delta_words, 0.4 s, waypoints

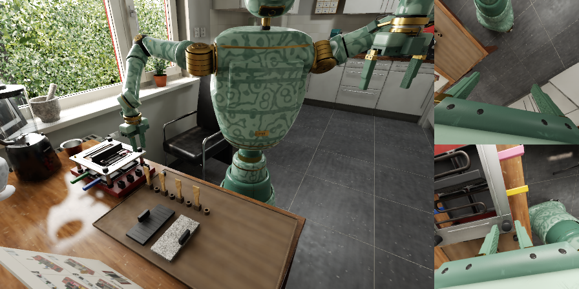R -341 468 809, 0 100 0, 50 0 87, 34. L 444 141 573, 0 100 0, 99 0 11, 110. Base. Camera 595, 0 49 87, 100 0 0

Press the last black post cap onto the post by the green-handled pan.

R right 32 up 15 near 14 cw 4 open 2 L right 0 B500500500
